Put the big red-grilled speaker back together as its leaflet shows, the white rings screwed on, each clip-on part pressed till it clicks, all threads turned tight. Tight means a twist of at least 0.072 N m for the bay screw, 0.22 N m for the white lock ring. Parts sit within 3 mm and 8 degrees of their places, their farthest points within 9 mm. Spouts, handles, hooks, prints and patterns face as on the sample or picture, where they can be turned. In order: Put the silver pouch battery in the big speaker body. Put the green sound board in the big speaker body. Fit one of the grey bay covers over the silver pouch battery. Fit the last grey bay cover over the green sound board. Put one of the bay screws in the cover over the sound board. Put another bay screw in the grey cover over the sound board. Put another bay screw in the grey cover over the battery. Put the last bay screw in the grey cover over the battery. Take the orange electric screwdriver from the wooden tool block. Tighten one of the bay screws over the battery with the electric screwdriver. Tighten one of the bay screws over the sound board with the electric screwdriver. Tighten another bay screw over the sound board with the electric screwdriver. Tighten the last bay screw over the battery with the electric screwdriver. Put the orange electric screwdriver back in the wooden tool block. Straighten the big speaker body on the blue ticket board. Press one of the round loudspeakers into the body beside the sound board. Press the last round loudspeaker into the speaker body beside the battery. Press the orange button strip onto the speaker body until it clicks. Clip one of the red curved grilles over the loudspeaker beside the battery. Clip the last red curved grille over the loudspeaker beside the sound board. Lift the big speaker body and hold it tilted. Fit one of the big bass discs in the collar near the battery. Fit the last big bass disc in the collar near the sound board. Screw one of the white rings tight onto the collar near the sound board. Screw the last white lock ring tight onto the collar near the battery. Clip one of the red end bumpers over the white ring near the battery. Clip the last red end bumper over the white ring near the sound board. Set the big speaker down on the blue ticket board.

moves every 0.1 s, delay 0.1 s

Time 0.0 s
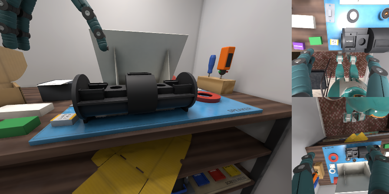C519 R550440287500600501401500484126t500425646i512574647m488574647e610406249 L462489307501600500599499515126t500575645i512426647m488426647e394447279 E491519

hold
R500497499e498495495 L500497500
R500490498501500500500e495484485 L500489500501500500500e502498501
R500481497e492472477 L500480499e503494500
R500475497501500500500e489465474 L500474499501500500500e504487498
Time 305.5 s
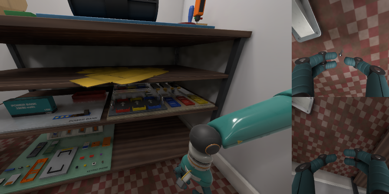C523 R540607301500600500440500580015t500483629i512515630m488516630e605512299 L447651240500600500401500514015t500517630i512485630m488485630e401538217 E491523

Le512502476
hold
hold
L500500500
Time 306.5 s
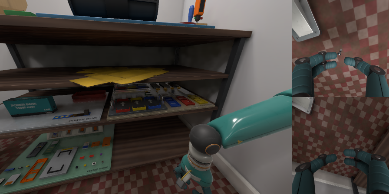C523 R540607301500600500440500580015t500483629i512515630m488516630e605512298 L446651241500600500401500514015t500517630i512485630m488485630e404538211 E491523

L501500499e488498524
L501500500e488498528
L501500499499500500500e490497528
L500500499e492497528
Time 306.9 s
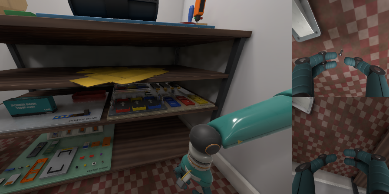C523 R540607301500600500440500580015t500483629i512515630m488516630e605512299 L447651241500600500401500514015t500517630i512485630m488485630e399537223 E491523

L500500499e494497528
L500500499e495497528
L500500499499500499500e497497528
L501500499e499497528
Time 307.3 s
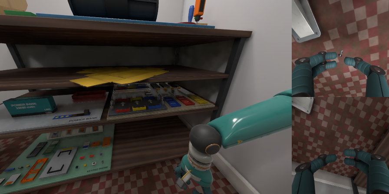C523 R540607301500600500440500580015t500483629i512515630m488516630e605512299 L446651240500600500401500514015t500517630i512485630m488485630e397536235 E491523

Le502497527
Le502498520
L500500500
hold
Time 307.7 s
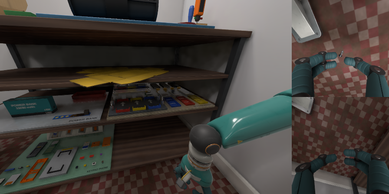C523 R540607301500600500440500580015t500483629i512515630m488516630e605512299 L446651241500600500401500514015t500517630i512485630m488485630e398535242 E491523

hold
hold
L500500499
L500500498
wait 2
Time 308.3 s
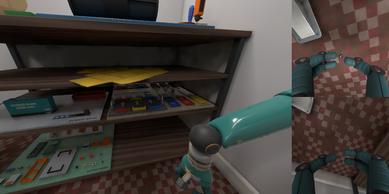C523 R540607301500600500440500580015t500483629i512515630m488516630e605512299 L446651240500600500401501514015t500517630i512485630m488485630e398535242 E491523

hold
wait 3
Lt500495500i500505500m500505500
hold
Lt500495500
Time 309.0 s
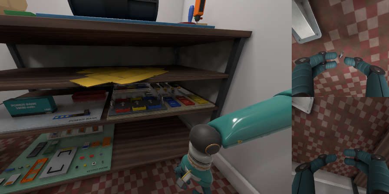C523 R540607301500600500440500580015t500483629i512515630m488516630e605512299 L446651240500600500401501514011t500515630i512487630m488487630e398535242 E491523

Lt500496500i500505500m500505500
Lt500497500i500505500m500505500
Lt500496500i500505500m500505500
Lt500500499i500501499m500502500
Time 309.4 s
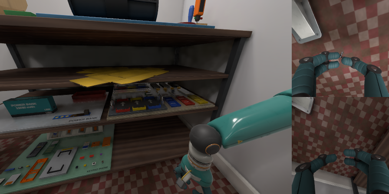C523 R540607301500600500440500580015t500483629i512515630m488516630e605512299 L446651240501600500401501514003t500511630i512491631m488491630e398535242 E491523

Lt500498498i500502499
Li500502498m500499499
L500500500i500503499m500500499
hold
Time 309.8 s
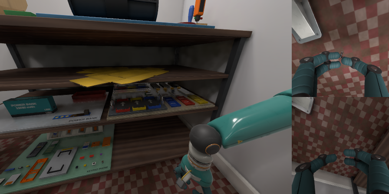C523 R540607301500600500440500580015t500483629i512515630m488516630e605512299 L446651240500600500401500514001t500511630i512491631m488493630e397535242 E491523

hold
L500499500t500498499
L500497500
L500496500
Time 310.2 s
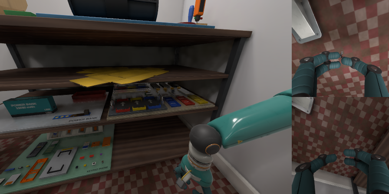C523 R540607301500600500440500580015t500483629i512515630m488516630e605512299 L446651240501600500401501514001t500511630i512491632m488493629e397535242 E491523

L500497500
hold
L500499500
hold
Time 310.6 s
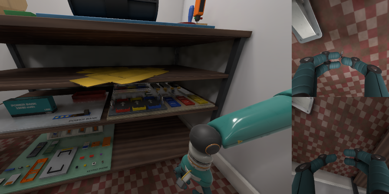C523 R540607301500600500440500580015t500483629i512515630m488516630e605512299 L446650240500600500401501514001t500511630i512491632m488493629e396535242 E491523

hold
L500496500
L500490501
L499484503i500504497
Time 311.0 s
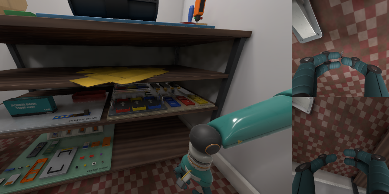C523 R540607301500600500440500580015t500483629i512515630m488516630e605512299 L446648240500600500401500514001t500511630i512491632m488493629e395534243 E491523

L498480505
L496478513
L493477521
L491478526e487483520
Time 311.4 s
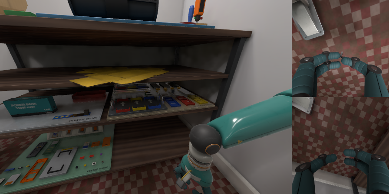C523 R540607301500600500440500580015t500483629i512515630m488516630e605512299 L445640243500600500401500514001t500511630i512491631m488493629e391530245 E491523

L491479527
L491480528
L491479528
L490479528
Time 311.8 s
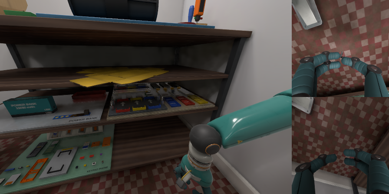C523 R540607301500600500440500580015t500483629i512515630m488516630e605512299 L441630257500600500401500514001t500511630i512491631m488493629e384520254 E491523

L490479528
L491481527
L493483524
L495487518
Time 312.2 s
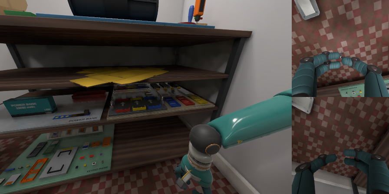C523 R540607301500600500440500580015t500483629i512515630m488516630e605512299 L437621269500600500401501514001t500511630i512491631m488493629e380513260 E491523

L496492511
L498496505
hold
hold
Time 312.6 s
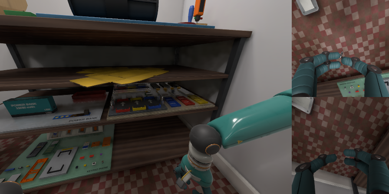C523 R540607301500600500440500580015t500483629i512515630m488516630e605512299 L436617273501600500401501514001t500511630i512491631m488493629e379510262 E491523

hold
R500499500 L500500500
R500496500e500496499 L500497500e501497499
R500492501e500491498 L500492501e501493496
R500488501e499487497 L500488501e501490493
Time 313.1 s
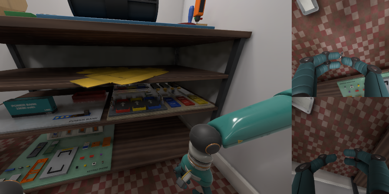C523 R540607301500600500440500580015t500483629i512515630m488516630e605512298 L436617273500600500401500514001t500511630i512491631m488493629e379510261 E491523

R500485500e499484497 L500486500500501500500e502486493
R500482500e499480497 L500482500e502483493
R500479500e499478497 L500479501501500500500e501480492
R500476500501500500500e500476497 L500476501e500479492
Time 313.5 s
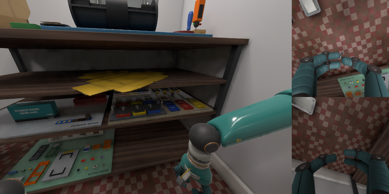C523 R540607302500600500440500580015t500483629i512515630m488516630e605512298 L436617274500600500401500514001t500511630i512491631m488493629e380512259 E491523

R500477500e500477497 L500476500e501479493
R500478500e499477497 L500478500e501479495
R499480500e498478498 L500481500e502480495
R500480500e499478498 L500480500e502480495
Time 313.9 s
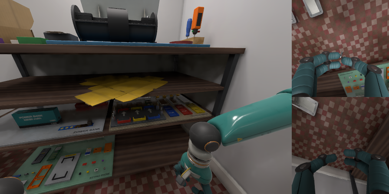C523 R540606303500600501440499580015t500483629i512515630m488516630e604510297 L436617274500600500401500514001t500511630i512491631m488493629e380511256 E491523

R500479500e500478498 L500479500e501480496
R500481500e499479498 L500481500e501481496
R500481501e499479498 L499481500e501481496
R500481501e499479498 L500481500e501481496
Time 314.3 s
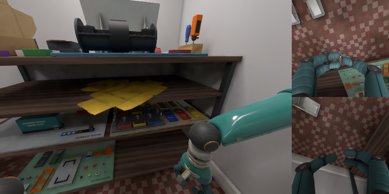C523 R540606303500600501440499580015t500483629i512515630m488516630e604509296 L435616274500600500401500514001t500511630i512491631m488493629e380511254 E491523

R500480500e500479498 L500480501e501481497
R500480500e500480498 L500480501e501481497
R500481500e499480498 L500481500e501481497
R500480500e499479499 L500480500e501481497
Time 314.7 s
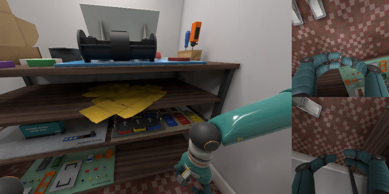C523 R540606303500600501440499580015t500483629i512515630m488516630e604509294 L435616274500600500401500514001t500511630i512491631m488493629e381511252 E491523

R500479500e500479499 L500479500e501481497
R500478500e500478499 L500478500e500480497
R500479500e499478499 L500479500e501480497
R499479500e499478499 L500479501e501480497
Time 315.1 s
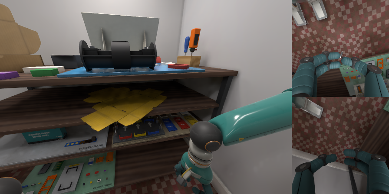C523 R540605302500600501440499580015t500483629i512515630m488516630e603508293 L436615274500600500401500514001t500511630i512491631m488493629e381511250 E491523

R500480501e499478499 L500480501e501480498
R500479501e500477499 L500479501e501479498
R500479501e499478498 L500479501501500500500e501480497
R500479501e499477498 L500479501e501479497
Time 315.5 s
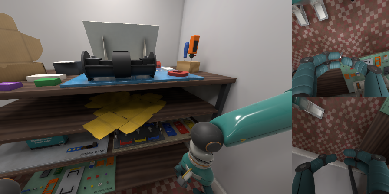C523 R540605301500600501440499580015t500483629i512515630m488516630e603508292 L436615273500600501401500514001t500511630i512491631m488493629e382511248 E491523

R500479500e499477498 L500479500e502479497
R499478500e499476498 L500479500e502479496
R500479501e498476497 L500479501e503479496
R500480501501500500500e497476496 L499479502e504478496
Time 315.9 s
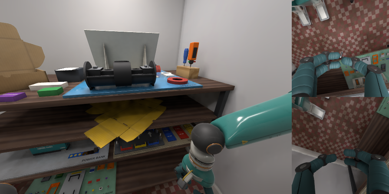C523 R540605300500600501440499580015t500483629i512515630m488516630e603507289 L436616272500600501401500514001t500511630i512491631m488493629e383512245 E491523

R500478501e497474496 L500478501e504477496
R499479500e497474496 L500479500e505478495
R500480500e496475495 L500480500e505478494
R500481499e496475494 L500481500e506478494
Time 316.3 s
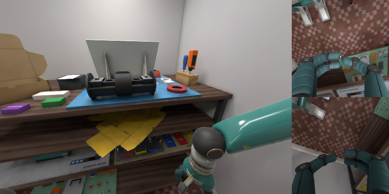C523 R540607299500600502440499580015t500483629i512515630m488516630e602509287 L436618271500600501401500514001t500511630i512491631m488493629e384514242 E491523

R500481500e495475493 L500481499e507478493
R501483499e494476491 L500483498e508480492
R500486498499500500500e493478490 L501487497e510482491
R500491497e493483491 L500491497e510487492
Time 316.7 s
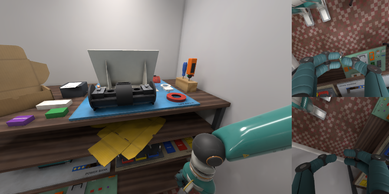C523 R540613298500600501440499580015t500483629i512515630m488516630e599510281 L436623269500600501401500514001t500511630i512491631m488493629e388517236 E491523

R501495496499500500500e495490494 L501495496499500500500e506493493
R501500495e498496497 L501499495e503499495
R500501498499500500500 L500500497499500500500e500501498
Le499501500
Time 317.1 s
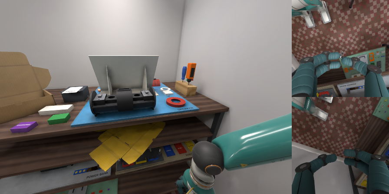C523 R541617295500600499440501580015t500483629i512515630m488516630e597512279 L436627267500600499401500514001t500511630i512491631m488493629e390520234 E491523

hold
R500497502
hold
R499495501 L500496502
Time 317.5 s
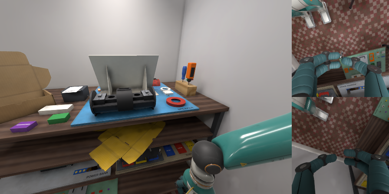C523 R541616295500600499440501580015t500483629i512515630m488516630e597511280 L437627267500600499401500514001t500511630i512491631m488493629e390520234 E491523

R498491501 L499491502
R494482501 L498483504
R491472500 L498473505
R488461499 L498463506
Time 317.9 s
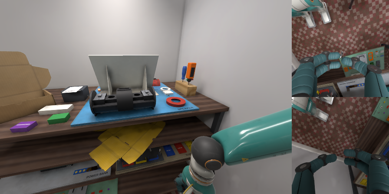C523 R538609295500600500440500580015t500483629i512515630m488516630e598508281 L436619268500600500401500514001t500511630i512491631m488493629e387515234 E491523

R484451499 L496453507
R483445498 L495446509
R482443498 L495444509
R482443499 L496444509
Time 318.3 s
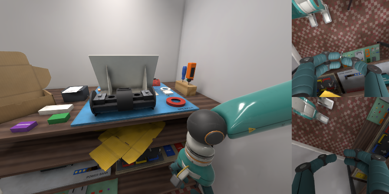C523 R532589295500600500441500580015t500483629i512515630m488516630e599500285 L435600271500600500401500514001t500511630i512491631m488493629e381506235 E491523

R481442500 L496443509
R481442501 L497443510500501500500
R482443503 L499444511
R482442505 L501443512
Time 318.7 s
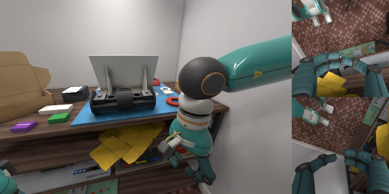C523 R523560295500600500441500581015t500483629i512515630m488516630e596484291 L433572276501600500401501514001t500511630i512491631m488493629e375488236 E491523

R482442506 L502443513499500501500e498467508
R481444505 L502445513e500468508
R482444506 L502444513
R484450505 L502446512
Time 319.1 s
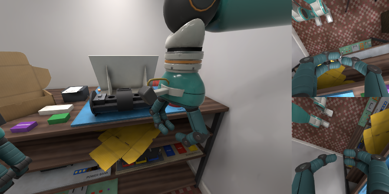C523 R516538297500600500441500581015t500483629i512515630m488516630e591474294 L434550281500600500401500514001t500511630i512491631m488493629e375477238 E491523

R486458504 L502446513
R490469503 L502451512
R494479503 L502460509
R497489501500499500500 L502471507
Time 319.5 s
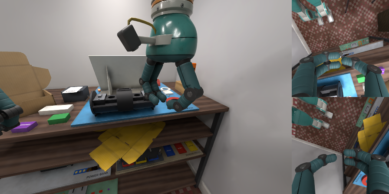C523 R510521299500600499441501581015t500483629i512515630m488516630e585464296 L436526287501600499401501514001t500511630i512491631m488493629e376465241 E491523

L501481505
L500490503
R500500501 L500496501
hold
